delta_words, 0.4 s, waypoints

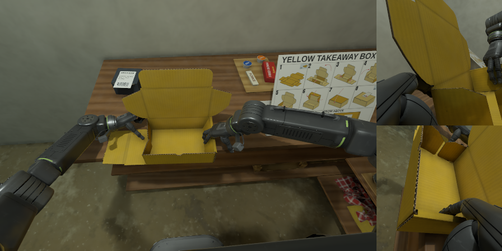R 110 559 326, 14 99 -9, -84 17 51, 81, tips 12 -11 103, 20 91 104, 8 97 103, -8 33 55, -18 32 50. L -157 562 412, 76 65 -6, -55 59 -60, 81, tips 21 8 104, 20 -89 104, 5 -90 106, -8 -33 56, -17 -32 51. Base. Head -5 53. Camera 1420, 0 80 60, 100 0 0

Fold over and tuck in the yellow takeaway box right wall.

R right 7 up 10 away 2 tipnear 3 tipright 6 close 3t500501500i500498501m494478503r500500501l501500500 L right 2 down 9 near 1 tipaway 1 tipright 1 close 1t475512492i501498498m500499500r500500500l500500500 B500500500
